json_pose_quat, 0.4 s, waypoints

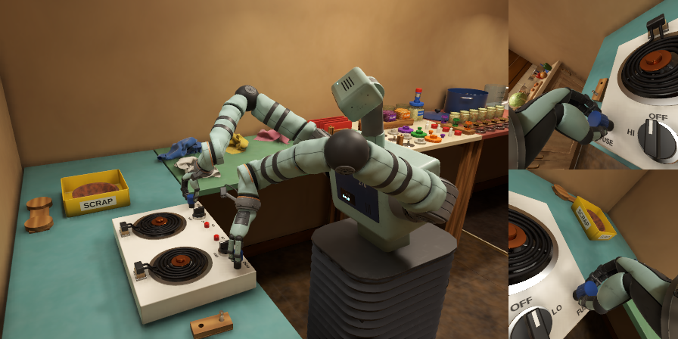R 531 -339 97, 0 0 -100, 39 -92 0, 20, tips 13 22 105, 20 54 105, 6 54 105. L 532 33 100, 1 0 -100, -62 -78 -1, 19, tips 13 -23 104, 21 -55 105, 5 -55 104. Base. Camera 872 780 663, -42 -82 -37, -89 45 1
{"right": {"position": [0.531, -0.339, 0.097], "rotation": [0.001, -0.980, -0.199, 0.002], "gripper": 0.020, "thumb": [0.013, 0.022, 0.105], "index": [0.020, 0.054, 0.105], "middle": [0.006, 0.054, 0.105]}, "left": {"position": [0.532, 0.033, 0.100], "rotation": [0.003, -0.944, 0.330, -0.005], "gripper": 0.019, "thumb": [0.013, -0.023, 0.104], "index": [0.021, -0.055, 0.105], "middle": [0.005, -0.055, 0.104]}, "base": [0.000, 0.000, 0.000]}

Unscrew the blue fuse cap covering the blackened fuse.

{"right": {"position": [0.532, -0.339, 0.097], "rotation": [-0.002, -0.968, -0.249, -0.001], "gripper": 0.004, "thumb": [0.014, 0.055, 0.090], "index": [0.017, 0.038, 0.099], "middle": [0.005, 0.038, 0.098]}, "left": {"position": [0.532, 0.033, 0.092], "rotation": [0.000, -0.927, 0.375, -0.004], "gripper": 0.004, "thumb": [0.015, -0.045, 0.096], "index": [0.019, -0.044, 0.101], "middle": [0.005, -0.044, 0.100]}}
